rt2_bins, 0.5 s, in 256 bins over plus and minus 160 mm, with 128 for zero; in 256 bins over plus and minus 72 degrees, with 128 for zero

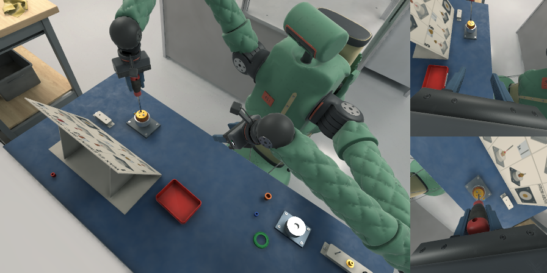R 632 -326 242, 0 0 -100, 97 -23 0, 32. L 548 31 270, 0 -67 -75, -100 0 0, 58. Base. Camera 936 283 900, -43 -36 -82, -73 68 8

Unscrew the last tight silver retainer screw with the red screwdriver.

0 128 118 124 128 128 106 255 128 128 128 128 128 128 122 128 128 128
